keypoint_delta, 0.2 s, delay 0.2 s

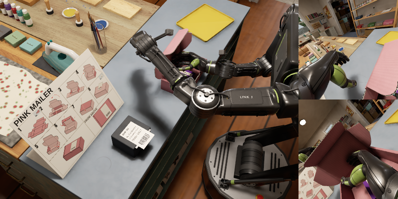R 118 990 971, -95 4 -31, -31 1 95, 52, tips 15 14 124, 21 81 125, 4 79 125, -13 81 122, -28 83 110. L -15 897 973, 18 94 30, 44 20 -88, 69, tips 14 -5 125, 21 -89 125, 4 -89 126, -12 -90 122, -27 -90 109. Base. Camera 1955, -1 79 61, 100 1 0

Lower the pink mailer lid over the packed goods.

R500509500501490497499489506i500500500m500502500l500501500 L501544460498499516498494505t500500500i500500500m500500500r500500500l500498500 B500500500
